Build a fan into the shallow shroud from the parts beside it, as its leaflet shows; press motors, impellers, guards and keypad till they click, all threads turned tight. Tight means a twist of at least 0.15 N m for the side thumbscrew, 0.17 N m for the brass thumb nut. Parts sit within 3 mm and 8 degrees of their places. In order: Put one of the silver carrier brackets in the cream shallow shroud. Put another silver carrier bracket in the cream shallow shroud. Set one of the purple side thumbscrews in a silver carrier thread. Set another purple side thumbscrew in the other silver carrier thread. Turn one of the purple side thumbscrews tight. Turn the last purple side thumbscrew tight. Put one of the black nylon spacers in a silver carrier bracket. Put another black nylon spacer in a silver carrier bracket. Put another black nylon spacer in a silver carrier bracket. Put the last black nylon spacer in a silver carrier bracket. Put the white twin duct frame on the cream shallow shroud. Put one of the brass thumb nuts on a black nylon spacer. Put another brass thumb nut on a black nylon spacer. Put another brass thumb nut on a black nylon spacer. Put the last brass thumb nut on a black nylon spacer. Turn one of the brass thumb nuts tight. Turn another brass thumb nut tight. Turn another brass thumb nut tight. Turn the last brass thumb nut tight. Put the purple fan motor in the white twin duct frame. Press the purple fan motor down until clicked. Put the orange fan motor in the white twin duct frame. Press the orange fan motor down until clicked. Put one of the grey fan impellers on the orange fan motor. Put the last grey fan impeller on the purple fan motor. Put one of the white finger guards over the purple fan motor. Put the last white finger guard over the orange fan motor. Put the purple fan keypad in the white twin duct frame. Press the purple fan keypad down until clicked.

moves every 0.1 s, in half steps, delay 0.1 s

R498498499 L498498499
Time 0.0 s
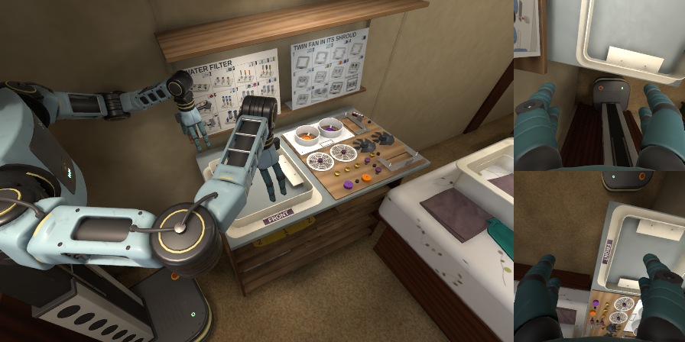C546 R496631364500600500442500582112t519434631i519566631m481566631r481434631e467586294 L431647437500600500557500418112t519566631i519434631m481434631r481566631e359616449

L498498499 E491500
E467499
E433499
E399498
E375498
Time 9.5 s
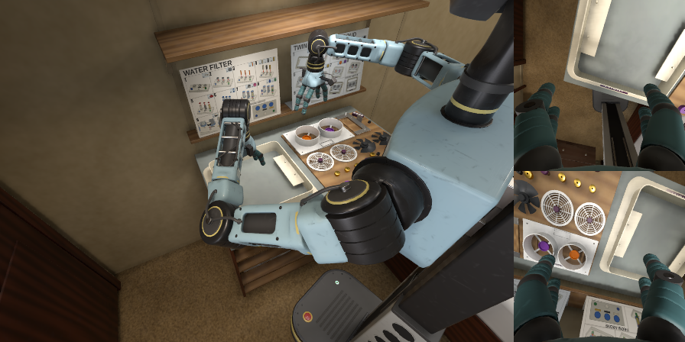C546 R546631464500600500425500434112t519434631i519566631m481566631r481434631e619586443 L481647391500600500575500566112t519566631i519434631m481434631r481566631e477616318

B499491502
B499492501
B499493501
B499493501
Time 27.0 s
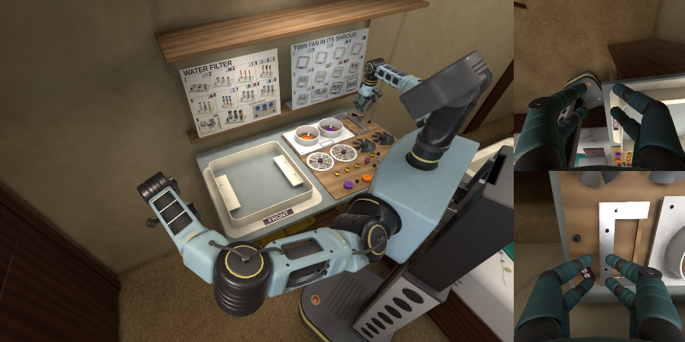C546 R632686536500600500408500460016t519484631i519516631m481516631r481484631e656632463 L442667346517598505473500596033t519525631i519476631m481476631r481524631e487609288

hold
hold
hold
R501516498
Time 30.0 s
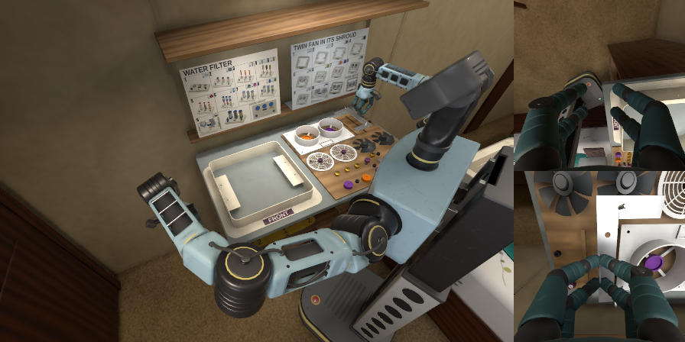C546 R620678516501600501408501460000t519495629i519506631m481507631r481495630e669628456 L442667345517598505473500596033t519525631i519476631m481476631r481524631e487609288

R423486359496498502500
R428494366
R436498382
R450502404
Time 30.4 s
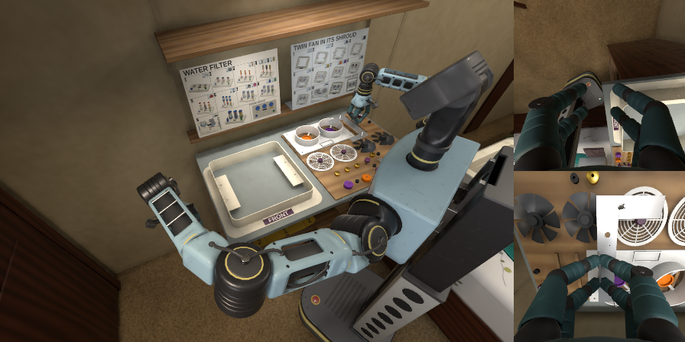C546 R607675492501600501409501460000t519495629i519506631m481507631r481495630e673627453 L442667345517598505473500596033t519525631i519476631m481476631r481524631e487609288

R465504431
R481504458
hold
hold
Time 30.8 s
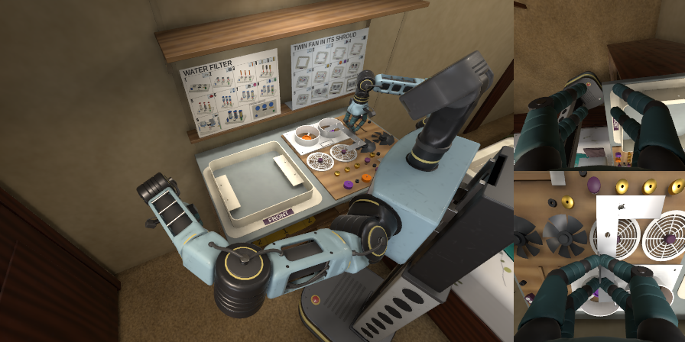C546 R600675479500600501409501459000t519495629i519506631m481507631r481495630e672627453 L442667345517598505473500596033t519525631i519476631m481476631r481524631e487609288

R500498497
Rt500527481m500457458r500541460
hold
B502505500
B506514500
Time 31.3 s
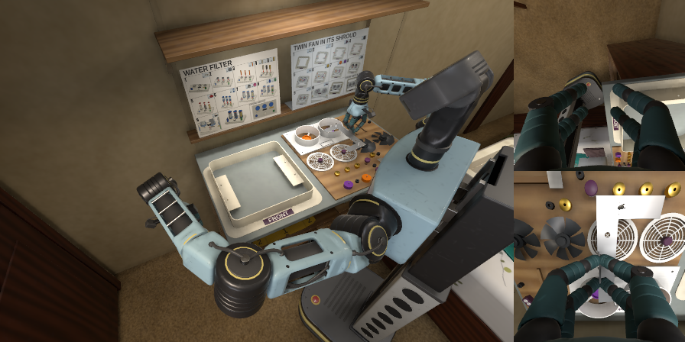C546 R600675478500600500409500459000t519495629i519506630m481507631r481495630e672627453 L442667345517598505473500596033t519525631i519476631m481476631r481524631e487609288

B510525499
R494496495 B514535499
B518545499
B521553500
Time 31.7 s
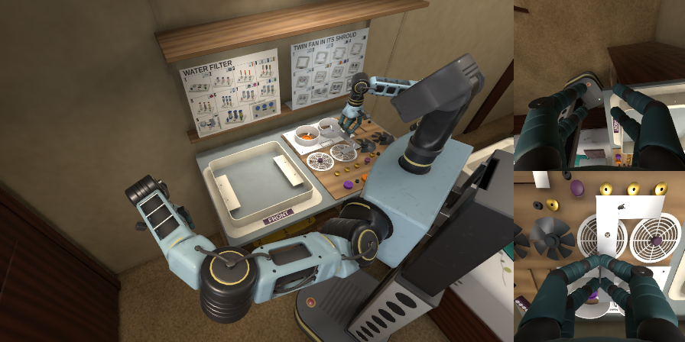C546 R592676475500600500409500460000t519495629i519506630m481507631r481495630e663627449 L434667342517599505474500596033t519525631i519476631m481476631r481524631e478609284

B524559499
B525562499
B526564499
B526564499
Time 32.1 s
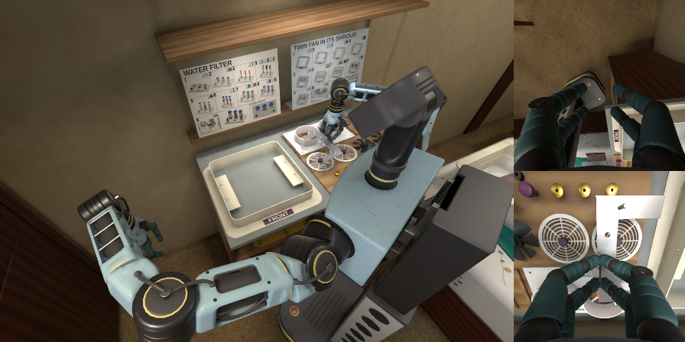C546 R569676465500600500408500460000t519495629i519506630m481507631r481495630e640627439 L410667332517598505474500596033t519525631i519476631m481476631r481524631e454609274

B525562499
B523558499
B521552499
B518545499
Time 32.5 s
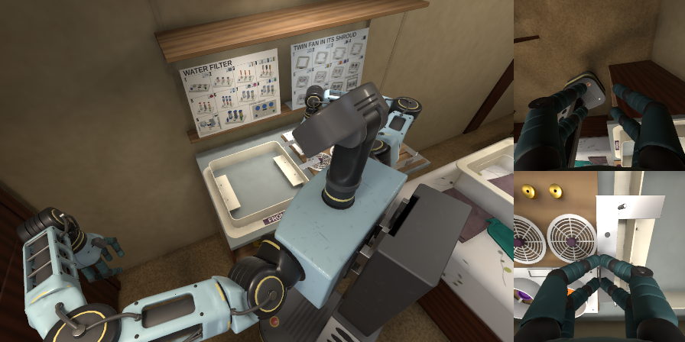C546 R543675453500600500408500460000t519495629i519506630m481507631r481495630e615627428 L384667321517598505474500597033t519525631i519476631m481476631r481524631e429609263

B515535499
B510525500
B506514500
hold
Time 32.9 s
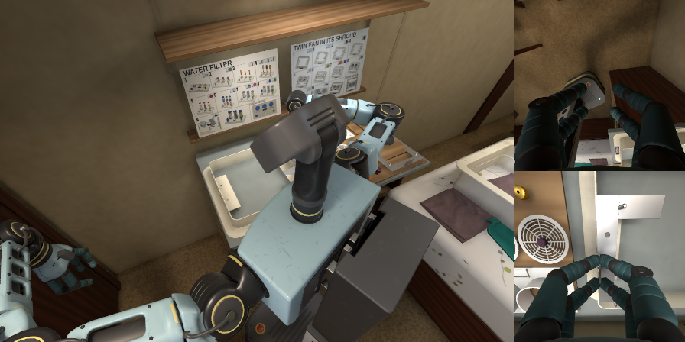C546 R528675447500600500408501460000t519495629i519506630m481507631r481495630e600627421 L368667314517598505474500597033t519525631i519476631m481476631r481524631e413609257

hold
hold
hold
hold
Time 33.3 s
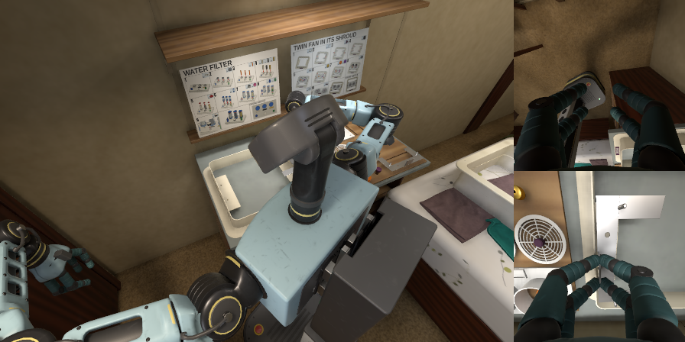C546 R528676446500600500408500460000t519495629i519506630m481507631r481495630e599627420 L368667314517598505474500597033t519525631i519476631m481476631r481524631e412609257

hold
hold
hold
R501522498
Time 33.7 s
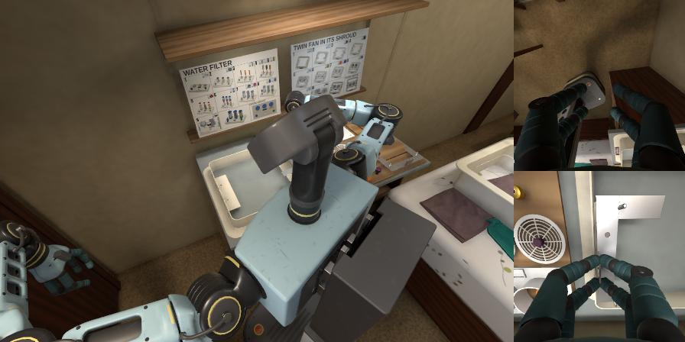C546 R527675446500600500408500460000t519495629i519506630m481507631r481495630e599627420 L367667314517598505474500597033t519525631i519476631m481476631r481524631e412609257

R501546498
R498566499
R501566498
R501546498t500526482i500457458m500457457
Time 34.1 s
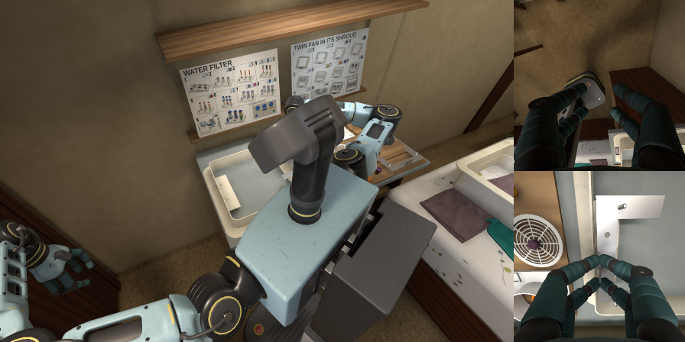C546 R527682446500600500408500460000t519495629i519506630m481507631r481495630e599627420 L368667314517598505474500597033t519525631i519476631m481476631r481524631e412609257

R501524498
hold
hold
hold
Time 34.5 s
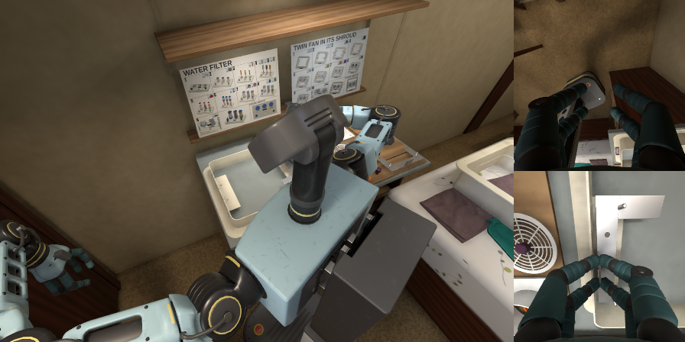C546 R527688446500600500408500460000t519495629i519506630m481507631r481495630e599628421 L368667314517598505474500597033t519525631i519476631m481476631r481524631e412609257

R507504500499500504500
R513512502500500507500
R516522505497500510500
R516524505497502510500
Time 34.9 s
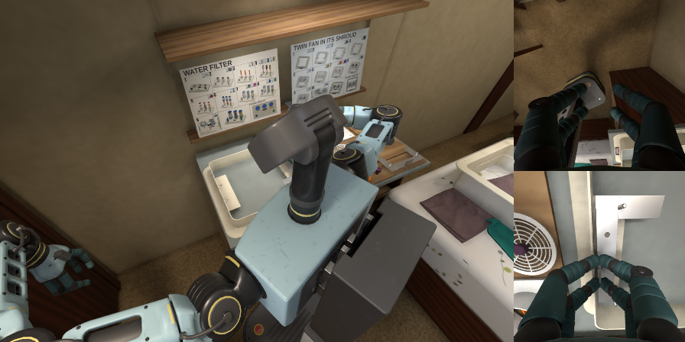C546 R528690447498600500408498460000t519495629i519506630m481507631r481495630e600628420 L368667314517598505474500597033t519525631i519476631m481476631r481524631e412609257

R510520503
R506514502499500504500
hold
R501502498
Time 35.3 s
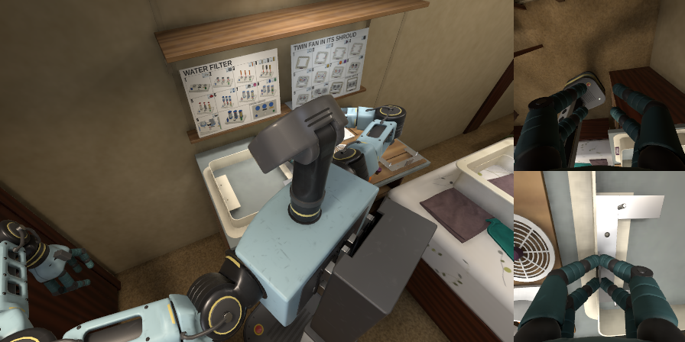C546 R529693447494600498408494461000t519495629i519506630m481507631r481495630e602627418 L368667314517598505474500597033t519525631i519476631m481476631r481524631e412609257

hold
hold
R501498498
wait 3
R501500498500502500500t500523486i500461466m500460465r500538468
R501502498500504500500t500510495i500480489m500480489r500518489
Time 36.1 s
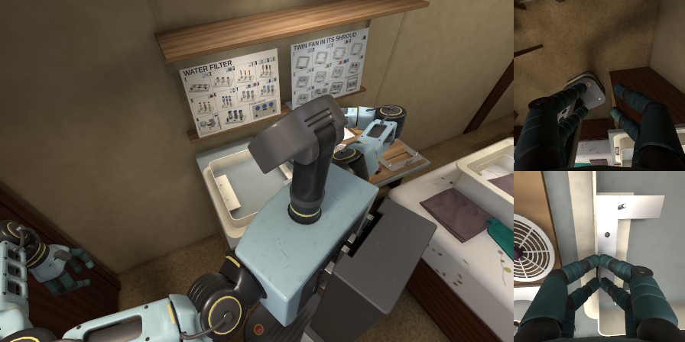C546 R529693447494600498408494460000t519495629i519506630m481507631r481495630e602627418 L368667314517598505474500597033t519525631i519476631m481476631r481524631e412609257

R501504498500502500500t500499500i500501500m500501500r500499500
R503504500500498500500t500497500i500503500m500503500r500497500
Rt500496500i500504500m500504500r500495500
R503502500t500493501i500505499m500504499r500492501
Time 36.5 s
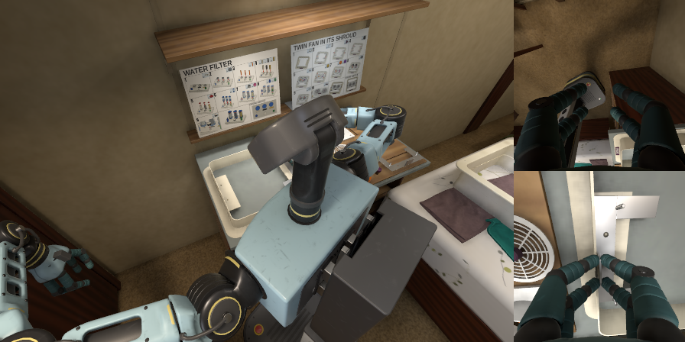C546 R529693447494600499408494461001t519493629i519510631m481510632r481494630e602627418 L367667314517598505474500597033t519525631i519476631m481476631r481524631e412609257

Rt500491501i500504499m500504499r500490501
Rt500494501r500490501
Rt500499501i500501500m500501500r500497501
hold
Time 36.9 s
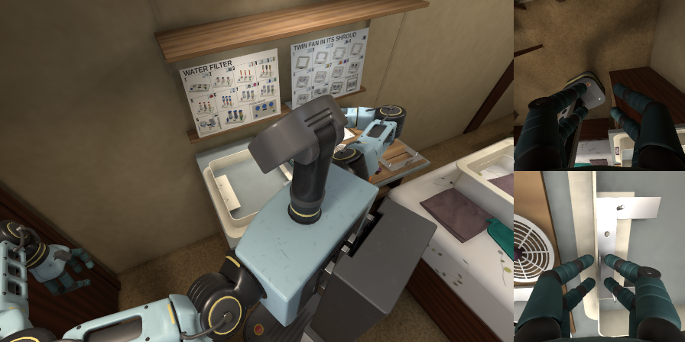C546 R529694447494600498408494461014t519485630i519514631m481515631r481485630e602627418 L368667314517598505474500597033t519525631i519476631m481476631r481524631e412609257

hold
Rr500501500
R503490500t500499500i500501500m500501500r500499500
R506472499r500499500
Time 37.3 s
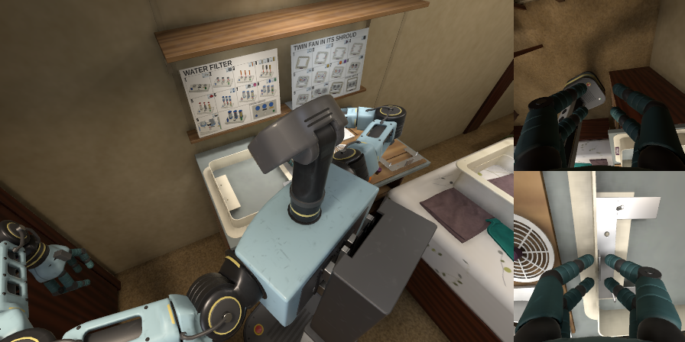C546 R529693447494600498408494461013t519486631i519515631m481515631r481485631e602627418 L368667314517598505474500597033t519525631i519476631m481476631r481524631e412609257

R526458499500508500500
R554456498498520499500t500499500
R592462496498536499500
R624472495497548498500
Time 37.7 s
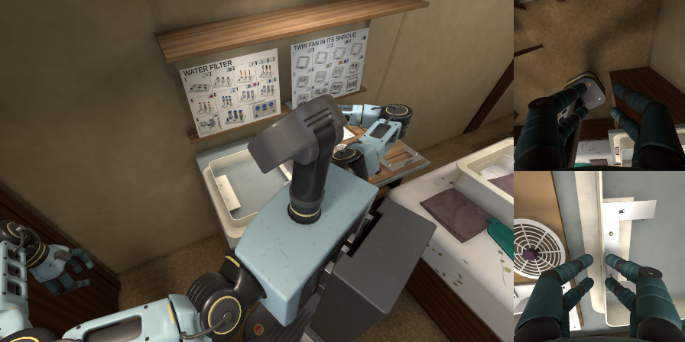C546 R534687448494600499406494467015t519484631i519516631m481516631r481484631e605624415 L367667314517598505474500597033t519525631i519476631m481476631r481524631e412609257

R645480496497558498500
R652486496496562495500e555456396
R657490497496564495500
R657492497496564495500
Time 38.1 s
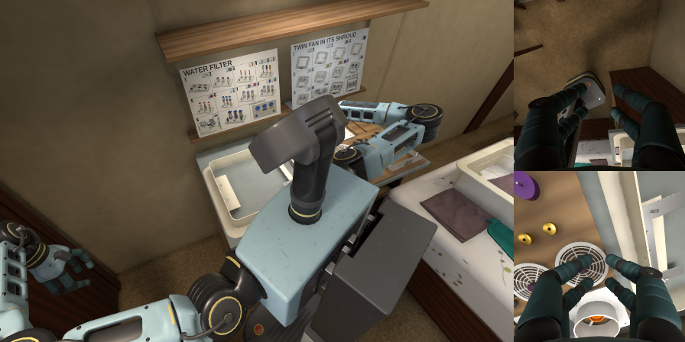C546 R558684447495600499400495499016t519484631i519516631m481516631r481484631e615616399 L368667314517598505474500597033t519525631i519476631m481476631r481524631e412609257

R658496495498562496500
R658498495498562496500e518474416
R658500495499560494500e512484430
R658500495499560494500e508492442
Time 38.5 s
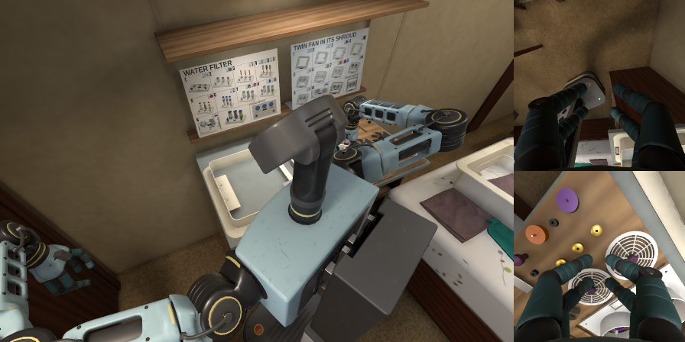C546 R588683447496600499408497539016t519484631i519516631m481516631r481484631e621610380 L368667314517598505474500597033t519525631i519476631m481476631r481524631e412609257

R658502495499558494500
R658502495500558497500
R658504495500556497500
R658504495500554497500e503506490
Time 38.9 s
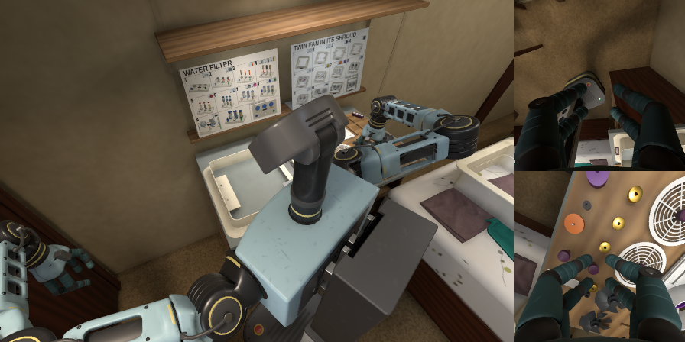C546 R611684447497600500424498565016t519484631i519516631m481516631r481484631e622609374 L368667314517598505474500597033t519525631i519476631m481476631r481524631e412609257

R658506495499550494500e503512502
R657506497499548494500e503520512
R650506496499542494500
R640506496501534496500
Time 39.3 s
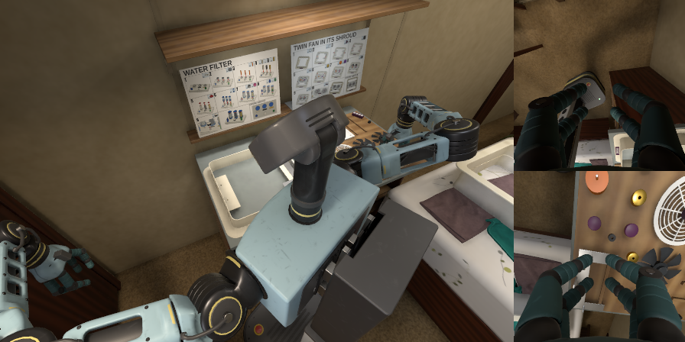C546 R637685446498600500446499584016t519484631i519516631m481516631r481484631e622611373 L368667314517598505474500597033t519525631i519476631m481476631r481524631e412609257

R620506497501524496500
R598506498501516496500
R568504498
R538502499
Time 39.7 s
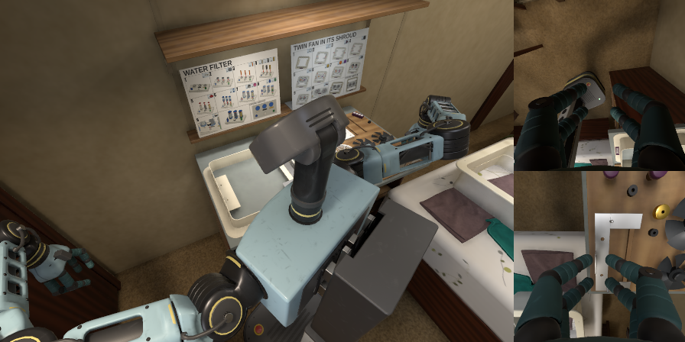C546 R657686446499600500459500591016t519484631i519516631m481516631r481484631e622615379 L368667314517598505474500597033t519525631i519476631m481476631r481524631e412609257

hold
hold
hold
R497516500500500500500
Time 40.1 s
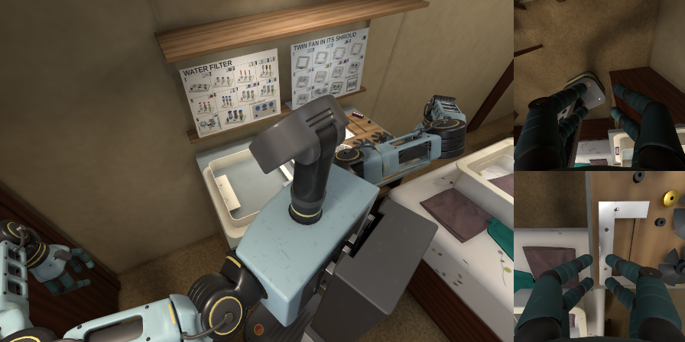C546 R660686446500600500460500592016t519484631i519516631m481516631r481484631e622616381 L368667314517598505474500597033t519525631i519476631m481476631r481524631e412609257

R497534500
R497552500
R497558500t500505500i500496500m500495500r500505500
R498550499
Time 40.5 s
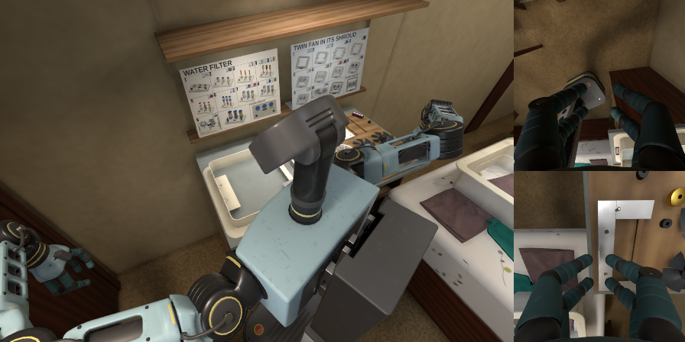C546 R660692446500600500460500592015t519484631i519516631m481516631r481484631e622618382 L368667314517598505474500597033t519525631i519476631m481476631r481524631e412609257

R498538499t500505500i500496500r500505500
R500522497t500505500i500496500m500495500r500505500
Rt500505500i500496500m500495500r500505500
Rt500505500i500496500r500505500
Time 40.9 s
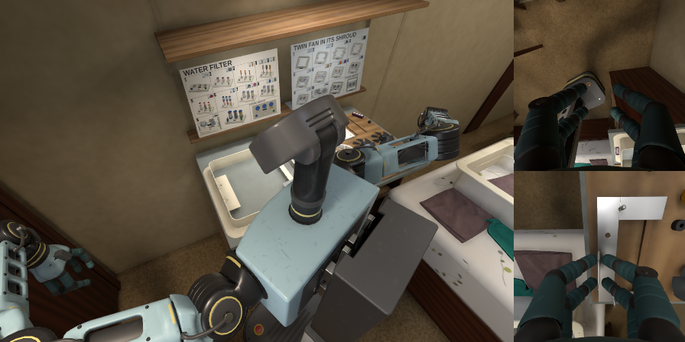C546 R660698446500600500460500592004t519491631i519511631m481510631r481490631e622620383 L368667314517598505474500597033t519525631i519476631m481476631r481524631e412609257

Rt500500499i500496500r500505500
R500500500t500506497i500492497m500491496r500509496
Rt500519489i500473483m500472482r500528482
Rt500529480i500460467m500459466r500541465
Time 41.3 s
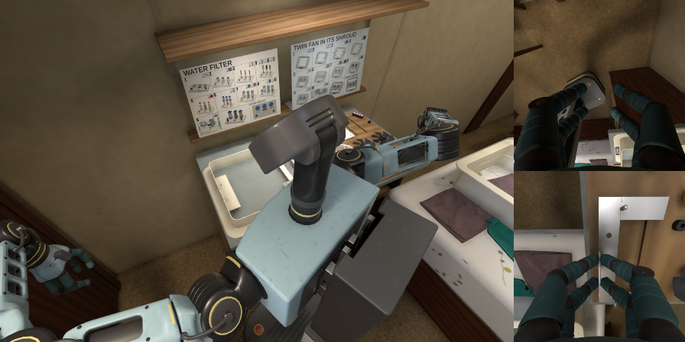C546 R660698446500600500460500592000t519493631i519508631m481508631r481493632e622621383 L368667314517598505474500597033t519525631i519476631m481476631r481524631e412609257

Rt500531477i500458460m500457459r500543458
Ri500458461r500542459
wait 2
R498476499e502498491
R490454503500496500500
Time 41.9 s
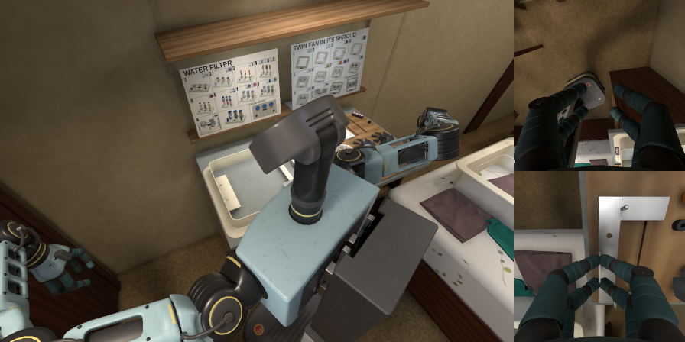C546 R660698446500600500460500592000t519495629i519507630m481506630r481495630e622621383 L368667314517598505474500597033t519525631i519476631m481476631r481524631e412609257

R463436510500480500500
R429432515500460500500
R389436512502436501500
R361444506502416501500e501464456
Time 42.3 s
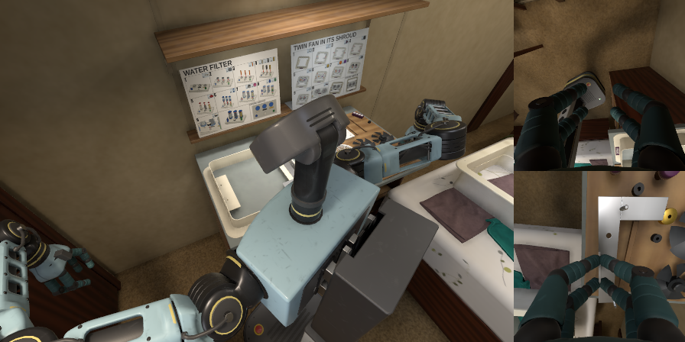C546 R650687448501600500443500582000t519495629i519507630m481506630r481495630e622615379 L368667314517598505474500597033t519525631i519476631m481476631r481524631e412609257

R342454498500402503500t500529479e499470454
R336464493499394502500e499482464
R335472487499392502500e499490477
R335476487499390502500
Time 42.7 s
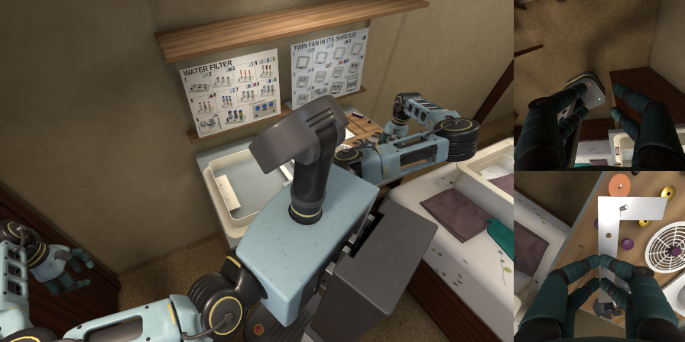C546 R627681448501600500410501545000t519495629i519507630m481507630r481495630e622611374 L368667314517598505474500597033t519525631i519476631m481476631r481524631e412609257

R336480483500390503500
R336484483500390503500
R335486480500390503500e499510529
R337488479499390502500e498518546
